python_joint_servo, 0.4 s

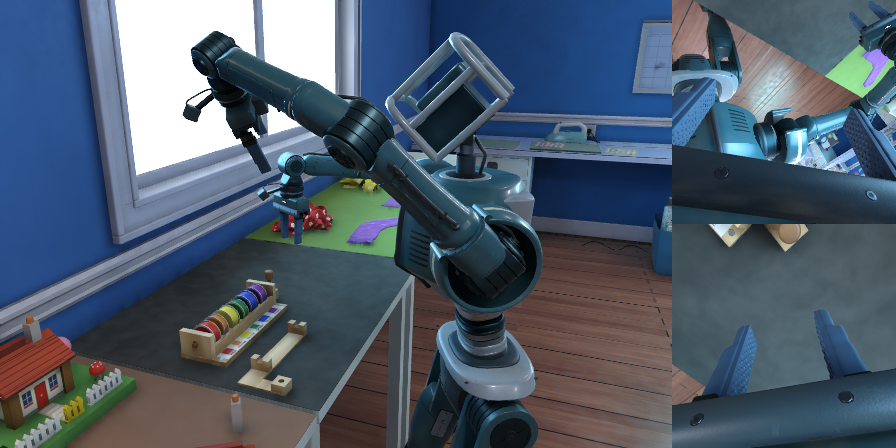R joints 75 83 -67 109 90 -97 -12, 390 -425 182, 3 1 -100, 61 -79 2, 51. L joints 136 7 -113 48 -11 103 -130, 431 -12 511, -31 -47 -83, 9 -88 46, 110. Torso joints 479. Base. Camera 356 1055 694, -6 -95 -31, -100 7 -1
right.servo_j([1.316, 1.449, -1.172, 1.895, 1.579, -1.685, -0.213])
right.gripper.move(0.051)
left.servo_j([2.374, 0.124, -1.978, 0.836, -0.185, 1.803, -2.269])
left.gripper.move(0.110)
torso.move(0.479)
base.move(0.000, 0.000, 0.000)

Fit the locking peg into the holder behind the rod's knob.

finish()
